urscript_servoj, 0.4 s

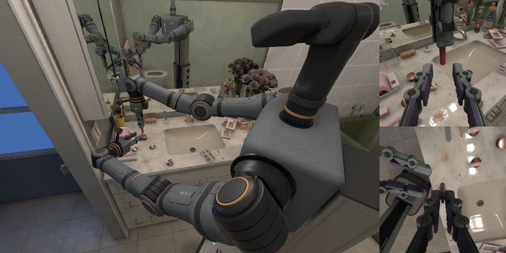R joints 69 -14 33 -5 -103 160, 670 -79 311, 0 0 -100, 52 -85 0, 7. L joints 45 -3 42 74 -77 89, 662 -30 269, 17 -95 -25, -98 -17 0, 30. Torso joints 890. Camera 94 393 865, 40 -67 -62, -84 -54 4
servoj([1.2126, -0.2382, 0.5772, -0.0869, -1.7949, 2.7983]) # right
rq_move(237) # right
servoj([0.7777, -0.0546, 0.7251, 1.2840, -1.3441, 1.5551]) # left
rq_move(182) # left
set_torso([0.890])

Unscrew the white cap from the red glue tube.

servoj([1.1961, -0.2365, 0.6076, -0.0904, -1.8088, 2.7937]) # right
rq_move(244) # right
servoj([0.7733, -0.0551, 0.7340, 1.2823, -1.3455, 1.5598]) # left
